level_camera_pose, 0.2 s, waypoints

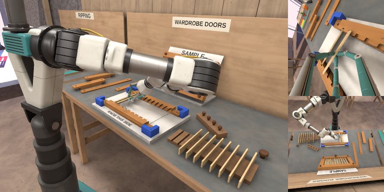R -79 493 1023, -52 67 53, 48 74 -47, 6, tips 0 -11 201, 7 5 200, -7 4 200. Base. Camera 549, 0 42 91, 100 0 0
R480623506448567553548574453006t500500500i500500500m500500500 B500500500

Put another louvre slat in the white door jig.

R478626508448567553548574453000t500505499i498498500m502496499
